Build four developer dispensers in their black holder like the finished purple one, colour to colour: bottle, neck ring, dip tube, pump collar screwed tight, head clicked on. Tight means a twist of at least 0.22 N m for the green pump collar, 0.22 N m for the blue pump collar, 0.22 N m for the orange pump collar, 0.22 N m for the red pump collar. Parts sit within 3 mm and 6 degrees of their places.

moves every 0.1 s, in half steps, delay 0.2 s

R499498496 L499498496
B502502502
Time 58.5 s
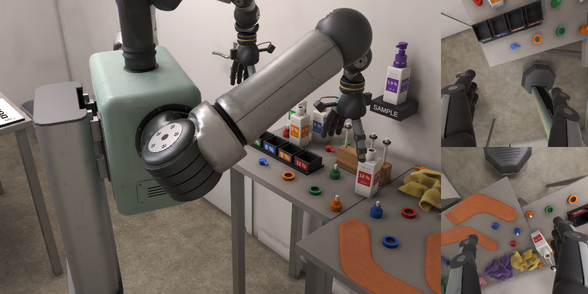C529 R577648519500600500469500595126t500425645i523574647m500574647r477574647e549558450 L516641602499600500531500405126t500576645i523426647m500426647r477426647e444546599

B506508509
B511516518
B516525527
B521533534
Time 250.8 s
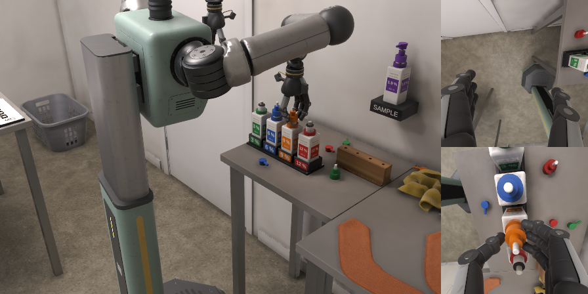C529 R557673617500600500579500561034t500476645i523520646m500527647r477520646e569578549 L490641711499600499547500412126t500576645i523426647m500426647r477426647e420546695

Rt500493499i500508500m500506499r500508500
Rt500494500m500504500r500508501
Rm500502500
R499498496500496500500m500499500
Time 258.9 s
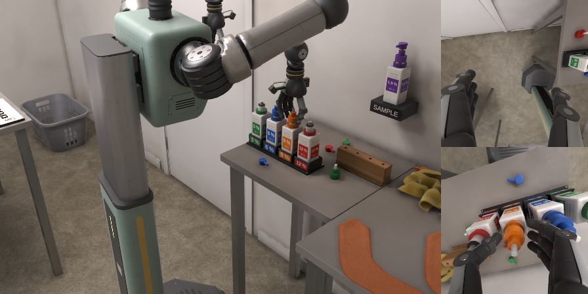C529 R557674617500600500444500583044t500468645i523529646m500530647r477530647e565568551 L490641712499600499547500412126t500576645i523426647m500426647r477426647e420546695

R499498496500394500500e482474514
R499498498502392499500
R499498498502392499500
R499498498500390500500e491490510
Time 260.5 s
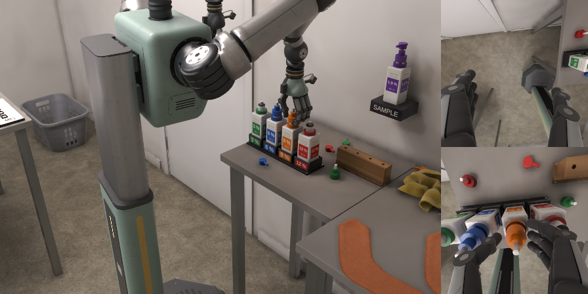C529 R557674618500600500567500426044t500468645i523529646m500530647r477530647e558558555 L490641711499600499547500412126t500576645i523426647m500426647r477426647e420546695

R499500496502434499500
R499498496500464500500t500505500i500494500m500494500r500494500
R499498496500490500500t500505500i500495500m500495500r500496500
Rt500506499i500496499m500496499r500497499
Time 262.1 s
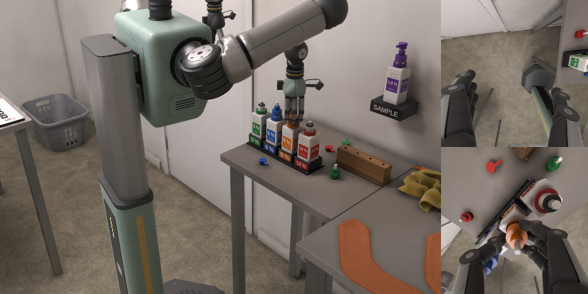C529 R557674618500600500483500401029t500480644i523517645m500526647r477511644e565569552 L490641712499600499547500412126t500576645i523426647m500426647r477426647e420546695

R499500496500612500500t500516494i500493498m500479494r500500501
R500498496500612500500t500518493i500492497m500478493r500499500e507522497
R500498496500612500500e502506499
R499498496500612500500e499500503
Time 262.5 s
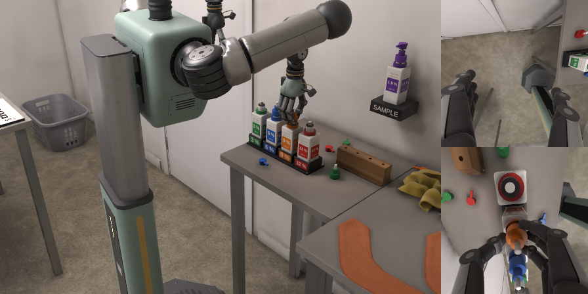C529 R557675618500600500416500445029t500480644i523516645m500526647r477509644e567575550 L490641711499600499547500412126t500576645i523426647m500426647r477426647e420546695

R497498497500610500500e501504502
R499498496500614500500t500516494i500493498m500479494r500501500e499498503
R499498496501610502500t500518493i500492497m500478493r500500499
R499498496501610502500e500500500
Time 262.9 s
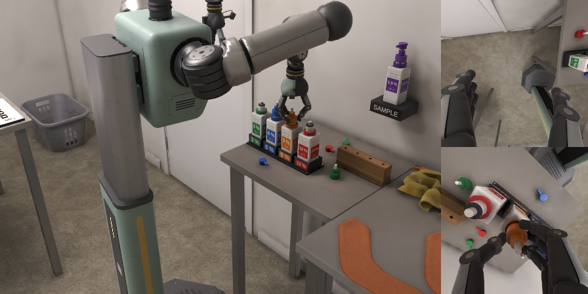C529 R557675618500600500404500527029t500480644i523516645m500526647r477509643e568576550 L490641712499600499547500412126t500576645i523426647m500426647r477426647e420546695

R499500496500610500500e499498503
R497498497500602500500i500491497r500500501e499498503
R497498497500592500500e499498503
R499498496500580500500t500515495i500493498m500479494r500501501
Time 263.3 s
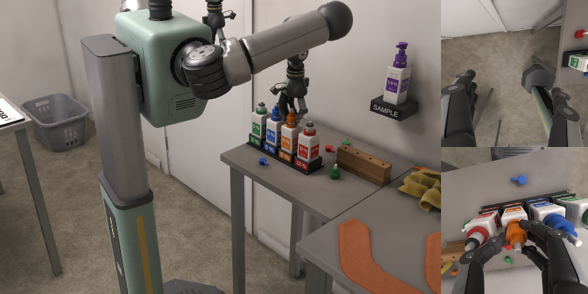C529 R558675617500600500454500589029t500480644i523516645m500526647r477509642e568575549 L490641711499600499547500412126t500576645i523426647m500426647r477426647e420546695

R499498496500570500500t500511496i500495498m500481495r500503501e503510501
R499498496501560502500t500513496r500502501e501506502
R499500496500552500500t500515495i500494498m500479494r500501500e495490504
R499500496500544500500t500518493i500495498m500478493r500498499
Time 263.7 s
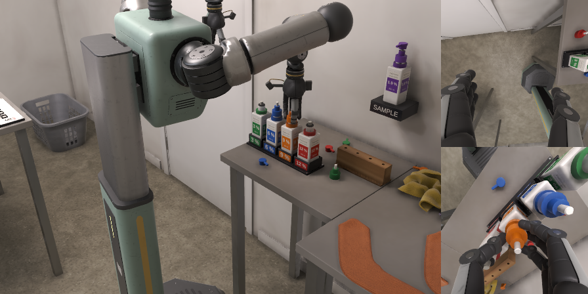C529 R557675617500600500510500600029t500479644i523515645m500526648r477510644e568576549 L490641712499600499547500412126t500576645i523426647m500426647r477426647e420546695

R497498499500536500500t500519493m500477493r500496499
R499498498500528500500i500497499m500476492r500495498
R499498498502520499500
R499498498502512499500
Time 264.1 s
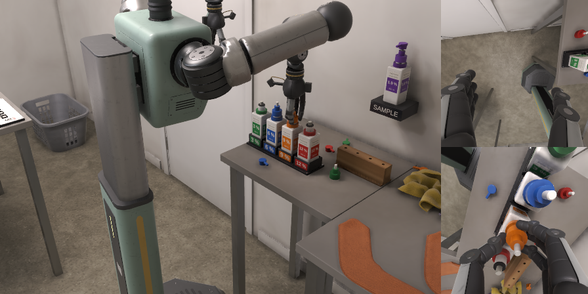C529 R557675617500600500539500592029t500480644i523512644m500526648r477510644e568576550 L490641711499600499547500412126t500576645i523426647m500426647r477426647e420546695

R497498499500506500500r500499500
hold
R499498498
Rt500515495i500499500m500481495
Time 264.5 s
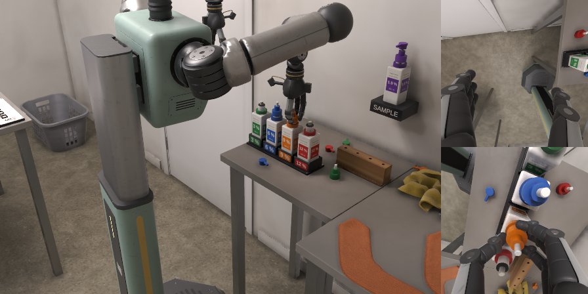C529 R557675617500600500545500589029t500480644i523511644m500526648r477509643e568576549 L490641711499600499547500412126t500576645i523426647m500426647r477426647e420546695

Rt500505499i500499500m500493499
Rt500499500i500501500m500501500r500501500
hold
Rt500499500i500501500r500501500
Ri500502500m500500499r500502500
Rt500497500i500504500m500502500r500504500
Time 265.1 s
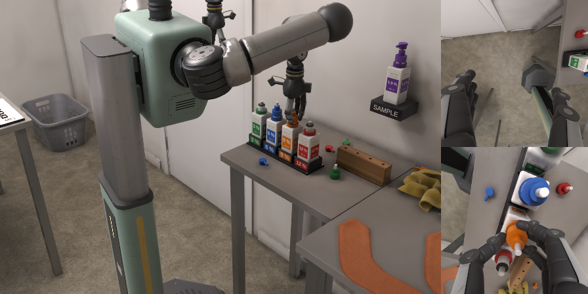C529 R557675617500600500545500589033t500478645i523512644m500529648r477510644e568576549 L490641712499600499547500412126t500576645i523426647m500426647r477426647e420546695

Rt500493500i500512501m500505499r500512501
Rt500489500i500520502m500508499r500522502
Rt500490500i500522502m500508499r500526502
Ri500512501m500504499r500514502
Ri500504501m500499500r500504501
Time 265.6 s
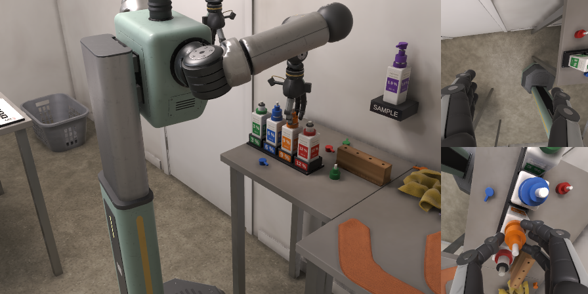C529 R557675617500600500546500589043t500472645i523522645m500533647r477520645e568576549 L490641711499600499547500412126t500576645i523426647m500426647r477426647e420546695

Ri500499500m500497500
Rm500497500
Rm500497500
hold
hold
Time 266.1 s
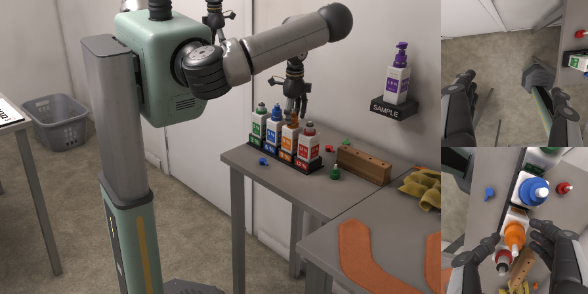C529 R557675617500600500546500589051t500466645i523533646m500534647r477533646e568577549 L490641712499600499547500412126t500576645i523426647m500426647r477426647e420546695

R499488496
R499474496t500501500i500499500m500499500r500499500e496480500
R501454491500494500500e491460493
R504440481500484500500e485438482
R508438460500464500500e487438462
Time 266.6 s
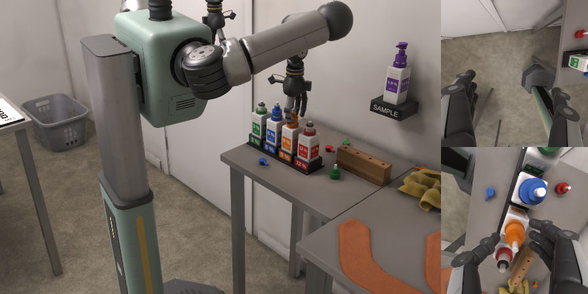C529 R557672617500600500546500589050t500466645i523533646m500533647r477533646e568574549 L490641712499600499547500412126t500576645i523426647m500426647r477426647e420546695

R516442442500444500500e495448442
R519454437500436500500e498462439
R517464440500440500500e496470444
R513478456500458500500
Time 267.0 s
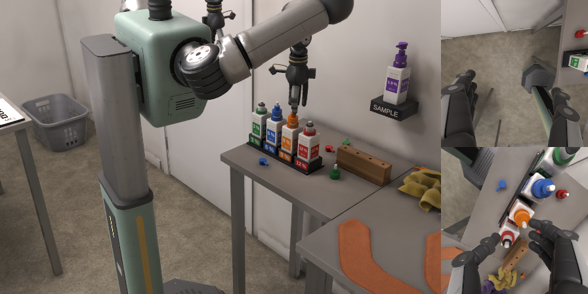C529 R559660610500600500521500598049t500466645i523532646m500533647r477532646e565562540 L490641712499600499547500412126t500576645i523426647m500426647r477426647e420546695

R507484474500474500500
R502492489498488501500
hold
R497500499500500500500
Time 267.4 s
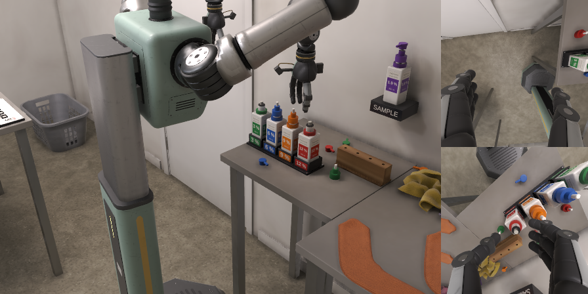C529 R562654601500600501488499599049t500466645i523532646m500533647r477532646e565557530 L490641711499600499547500412126t500576645i523426647m500426647r477426647e420546695

hold
B500500501
B500496508
R499498496 B500490520
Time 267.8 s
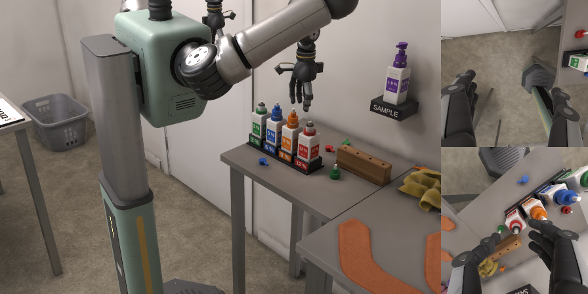C529 R562654601500600500486500599049t500466645i523532646m500533647r477532646e565557530 L490641712499600499547500412126t500576645i523426647m500426647r477426647e420546695

B500483535
B500477548
B500472560
B501469567
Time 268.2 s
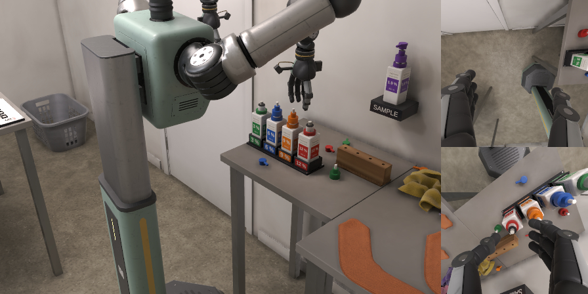C529 R562654604500600500481500598049t500466645i523532646m500533647r477532646e568557533 L484641711499600499552500415126t500576645i523426647m500426647r477426647e415546690

B501467570
B501466572
B501467570
B501470565
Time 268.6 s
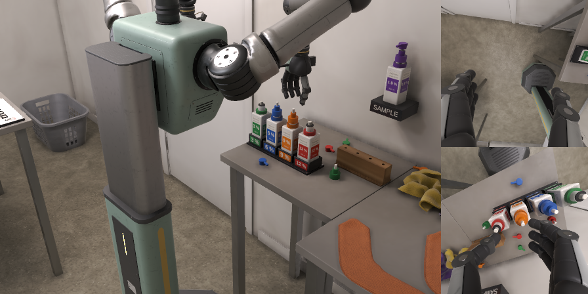C529 R559654615500600500462500592049t500466645i523532646m500533647r477532646e579557547 L461641704500600499568500427126t500576645i523426647m500426647r477426647e398546671

B500473558
B500479545
B500485532
B500492518
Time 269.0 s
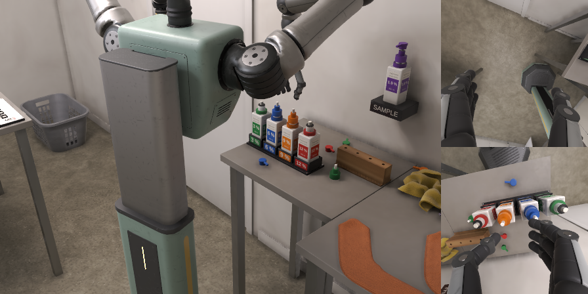C529 R554654625500600500444500583049t500466645i523532646m500533647r477532646e587557563 L441641693500600499581500442126t500576645i523426647m500426647r477426647e385546648

hold
hold
hold
hold
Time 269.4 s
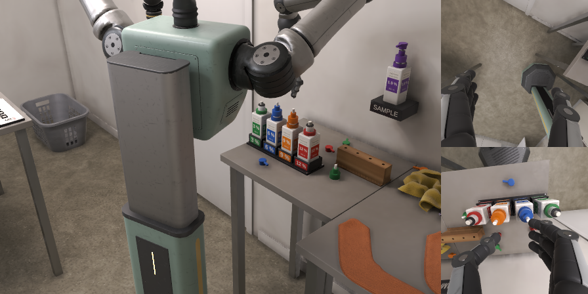C529 R552654628500600500439500579049t500466645i523532646m500533647r477532646e589557568 L435641689500600499585500447126t500576645i523426647m500426647r477426647e382546640

hold
hold
hold
hold
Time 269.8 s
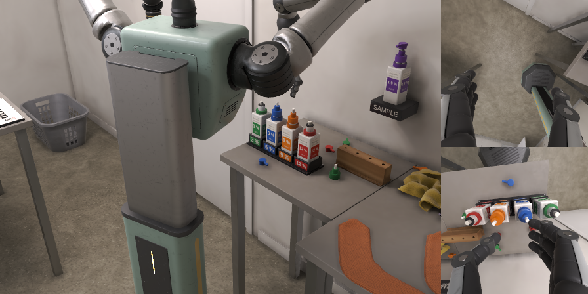C529 R552654628500600500439500579049t500466645i523532646m500533647r477532646e589557568 L434641689500600499585500447126t500576645i523426647m500426647r477426647e382546640

hold
R504498483500490500500
R511498468500476500500
R519500443500454500500
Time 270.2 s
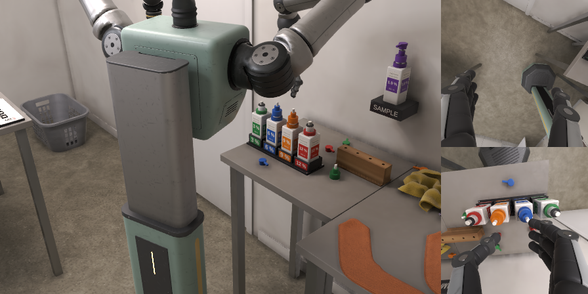C529 R552654628500600500439500579049t500466645i523532646m500533647r477532646e589557568 L435641689500600499585500447126t500576645i523426647m500426647r477426647e382546640

R527502421500434500500
R533506414502424499500e534494427
R538514410500418500500e533500425
R542526420500416500500e534512431
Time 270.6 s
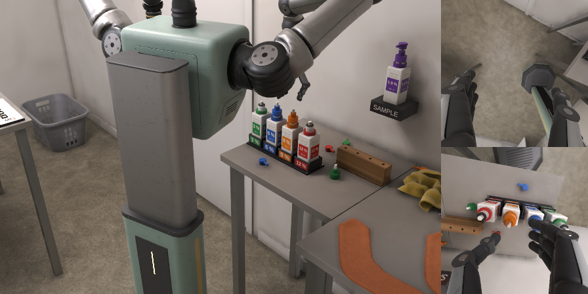C529 R556654617500600500417500556049t500466645i523532646m500533647r477532646e594556559 L435641689500600499585500447126t500576645i523426647m500426647r477426647e382546640

R542536432500416500500e531522441
R548550441500414500500
R552562450499414498500e538558453
R553572458499418498500e534568466
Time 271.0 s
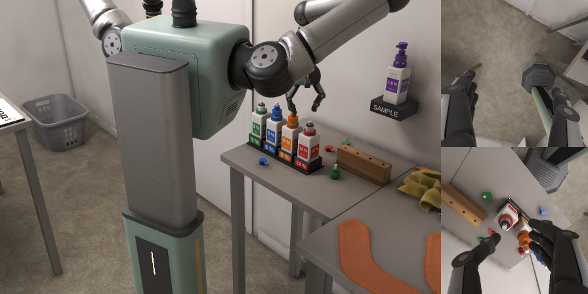C529 R564660600500600501400500496049t500466645i523532646m500533647r477532646e602558543 L435641689500600499585500447126t500576645i523426647m500426647r477426647e382546640

R554580467500418500500e529572470
R554582473500420500500e528578468
R554584473501422497500e522576468
R550578474501426497500e516572468
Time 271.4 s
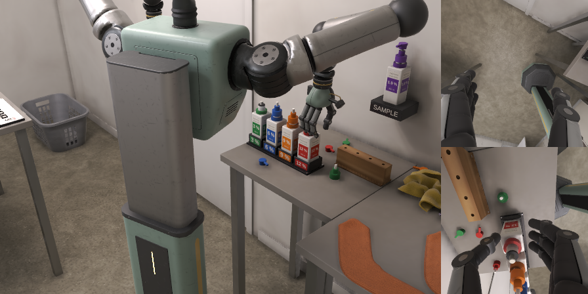C529 R576675591499600500422499437049t500466645i523532646m500533647r477532646e609572533 L435641689500600499585500447126t500576645i523426647m500426647r477426647e382546640

R545570478502432499500e512564470
R534550483502450499500e506548476
R521532488501468497500
R509514495
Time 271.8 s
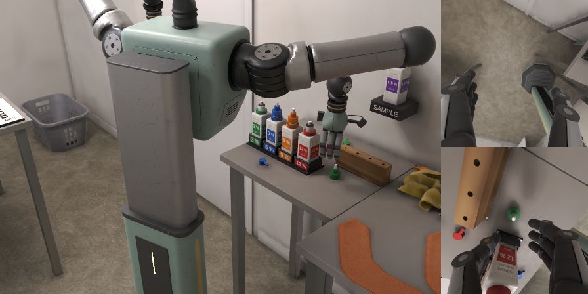C529 R587693586499600500467499406049t500466645i523532646m500533647r477532646e613588526 L435641689500600499585500447126t500576645i523426647m500426647r477426647e382546640

R502500499500496500500
hold
hold
hold
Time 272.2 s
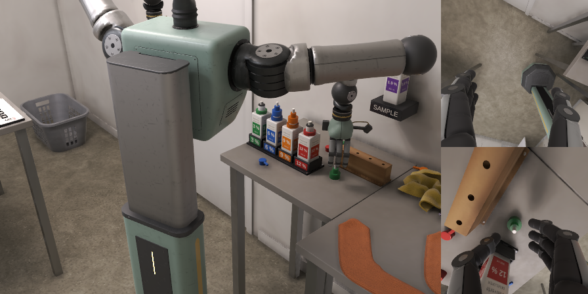C529 R590697584500600500481500402049t500466645i523532646m500533647r477532646e613591524 L435641689500600499585500447126t500576645i523426647m500426647r477426647e382547640

hold
R497498499
R496498500
hold
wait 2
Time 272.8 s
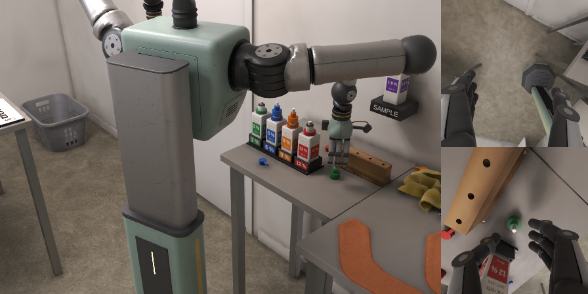C529 R590697585500600500481500402049t500466645i523532646m500533647r477532646e613591524 L435641689500600499585500447126t500576645i523426647m500426647r477426647e382547640

R500514500
R500532500
R499552498502500499500e502536510
R500562500t500502500i500499500m500498500r500498500e500544511 Le504498505
R499552498t500505500i500495500m500495500r500495500
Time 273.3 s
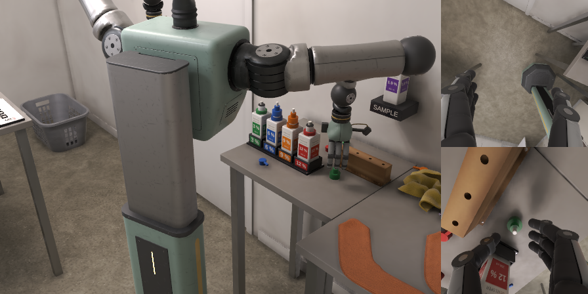C529 R590701585500600499481499402049t500466645i523532646m500533647r477532646e613593525 L435641689500600499585500447126t500576645i523426647m500426647r477426647e382547640

R499532498t500509500i500492500m500491500r500492500
R499514498t500505500i500494500m500495500r500495500
Rt500505500i500495500m500495500r500495500
Rt500504500i500495500m500496500r500496500
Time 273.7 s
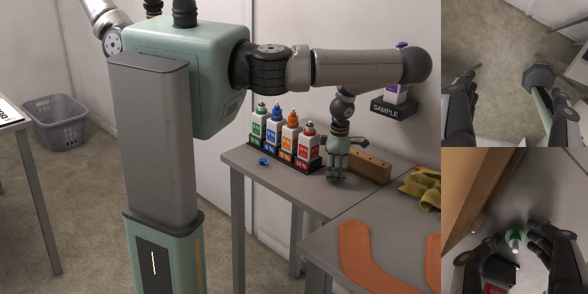C529 R590712585500600500481500402041t500470645i523529646m500528647r477528646e613600527 L435641689500600499585500447126t500576645i523426647m500426647r477426647e382547640

Rt500506499i500498500r500498500
R499500498t500513496i500495499m500493498r500494499
Rt500520492i500492497m500489496r500491497
Rt500518493m500488496
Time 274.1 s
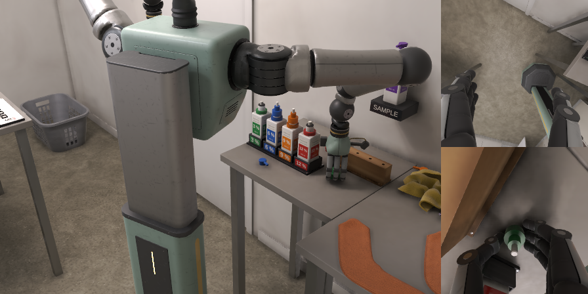C529 R590712585500600500481500402032t500475645i523523646m500524647r477523646e613600527 L435641689500600499585500447126t500576645i523426647m500426647r477426647e382547640

R499498496t500514495i500494498m500484496r500494498
R499492496t500509498i500498500m500486497r500499500
R499484498t500507498i500500501m500486497
R500470500t500506499i500502501m500487497
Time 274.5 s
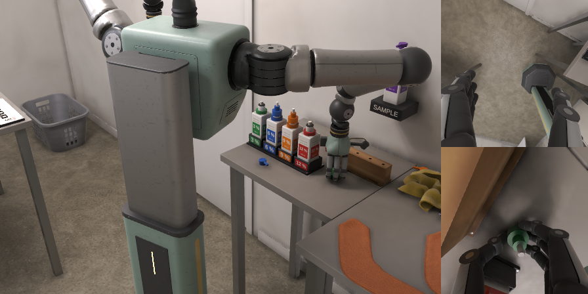C529 R590712585500600500481500402029t500481643i523516644m500528647r477515644e613600527 L435641689500600499585500447126t500576645i523426647m500426647r477426647e382547640

R499460498t500503499i500503501m500488497r500502501
R499464498t500501500i500504501m500490498r500504501
R499476498t500500501i500504501m500491498
Rt500499500r500504501
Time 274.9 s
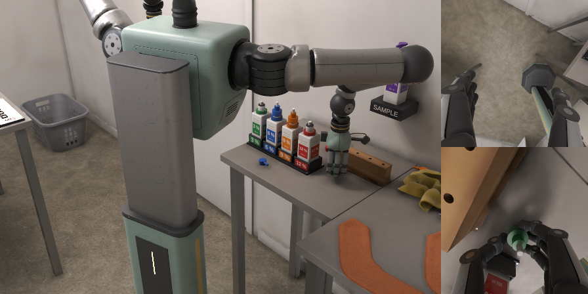C529 R590707585500600501481501402030t500480644i523517645m500528647r477516644e614598525 L435641689500600499585500447126t500576645i523426647m500426647r477426647e382547640

R499496498i500502501
Ri500502501m500494499
Rt500504499i500501500m500493498
R499496498t500508498i500498499m500491498r500498500
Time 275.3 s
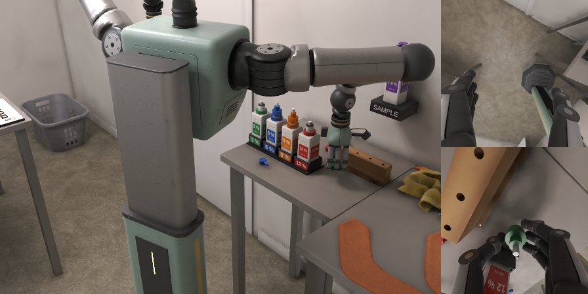C529 R590704585500600500481500402031t500476645i523520646m500525647r477520646e614597524 L435641689500600499585500447126t500576645i523426647m500426647r477426647e382547640

R496486501500498500500t500511497i500496499m500490498r500496500
R493470505500494500500r500496499
R489446511500488500500
R486422514500484500500t500505499i500500501m500490498r500500499
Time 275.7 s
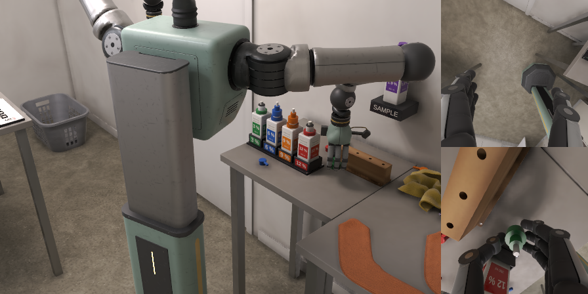C529 R590702585500600500482500402030t500478645i523519645m500525647r477518646e614596525 L435641689500600499585500447126t500576645i523426647m500426647r477426647e382546640

R482408515500482500500t500503500i500502501m500491498r500502501e495456510
R479402519500480500500t500502500m500492498r500503501e492438518
R477402524498478501500t500502499i500502500r500503501e490432525
R474402532498472501500t500502499i500502500m500493498e483420534
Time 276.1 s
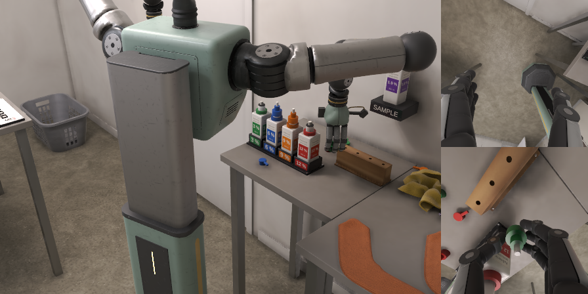C529 R586684589500600501494501400031t500477645i523519646m500526648r477518645e613589525 L435641689500600499585500447126t500576645i523426647m500426647r477426647e382547640

R467416543500462500500t500502499m500494498e474414549
R461426556500454500500m500495499r500501501e468420562
R455444571500446500500i500501500e464440580
R450464581500438500500t500504499m500494499e464462591
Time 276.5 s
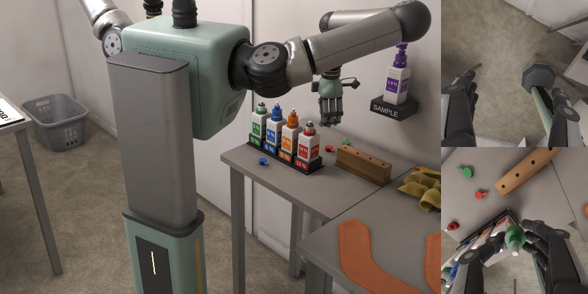C529 R580665597500600500519500402031t500476645i523520646m500525647r477520646e609573532 L435641689500600499585500447126t500576645i523426647m500426647r477426647e382547640

R451480585500436500500e461474594
R452492587500436500500e455480595
R450498588500434500500t500503499e451486594
R446500587503432501500e445492590
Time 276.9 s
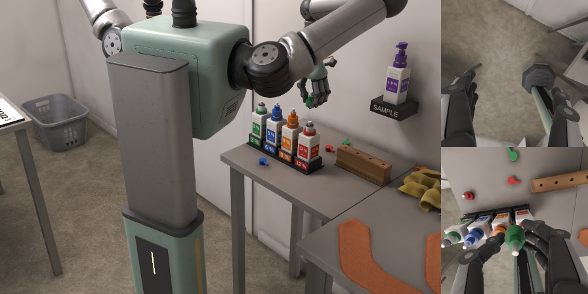C529 R570658616500600500561500421031t500476645i523521646m500525647r477521647e601562550 L435641689500600499585500447126t500576645i523426647m500426647r477426647e382546640

R442502582503432501500e442498584
R434508575502428499500e442508582
R424514564502426499500
R419518551501428502500t500504499r500500499
